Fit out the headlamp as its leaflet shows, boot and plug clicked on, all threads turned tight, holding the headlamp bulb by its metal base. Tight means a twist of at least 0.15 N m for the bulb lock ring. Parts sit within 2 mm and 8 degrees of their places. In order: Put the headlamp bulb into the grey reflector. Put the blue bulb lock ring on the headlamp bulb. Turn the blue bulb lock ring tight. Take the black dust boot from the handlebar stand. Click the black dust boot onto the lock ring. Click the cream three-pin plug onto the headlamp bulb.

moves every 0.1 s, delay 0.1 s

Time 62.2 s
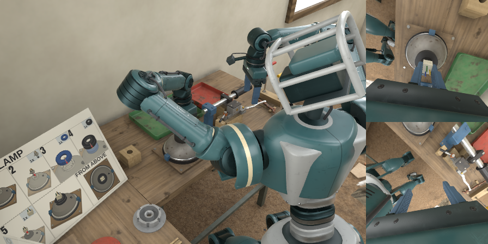C538 R560658486500600500485500599078e634606502 L498693482499600501433499574022e469610419

L500511499e496507503
hold
hold
hold
L500508499
L500504499
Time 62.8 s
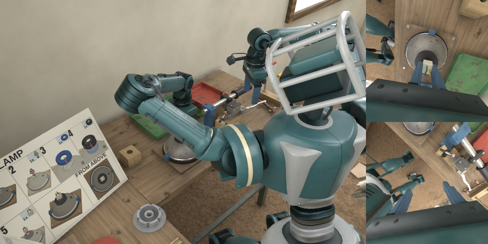C538 R560658486500600500485500599078e634606502 L498693482500600501433499574022e468611419

L500501499
L501498499
hold
hold
hold
L500500500500500500500
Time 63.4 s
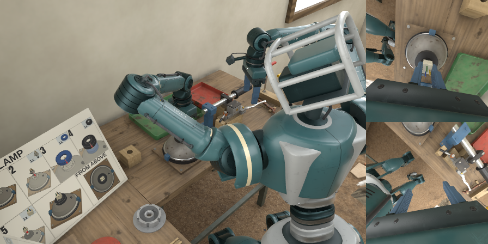C538 R560658486500600500485500599078e634606502 L498693482500600500432500574022e468611419

hold
hold
hold
L500500499500500500516
hold
L500500500
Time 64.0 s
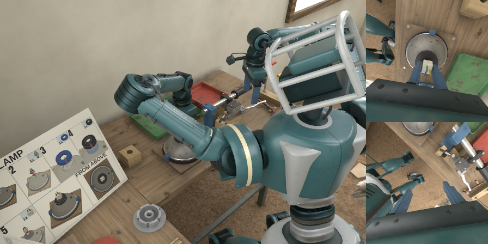C538 R560658486500600500485500599078e634606502 L498693482500600500432500574036e468611419

hold
hold
hold
L500490500
L500479499
L500467498
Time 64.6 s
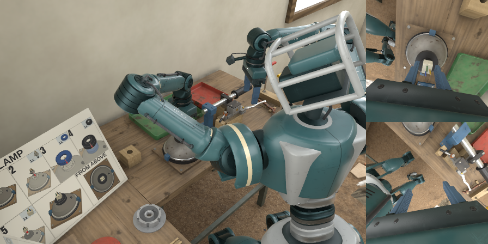C538 R560658486500600500485500599078e634606502 L498690482500600500433500574038e468610417

L500461495
L499461484
L498464473
L498468467
L498473467499500500500
